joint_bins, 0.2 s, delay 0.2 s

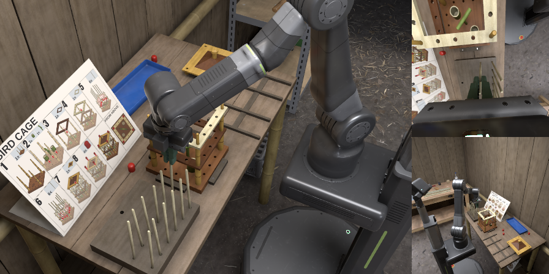R joints -50 29 86 0 64 -40, 417 318 185, 0 0 -100, -100 0 0, 6. Torso joints 466. Base. Camera 10 929 1081, 30 -60 -75, -89 -45 0

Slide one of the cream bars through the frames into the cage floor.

128 120 117 128 147 128 1 128 128 128 128
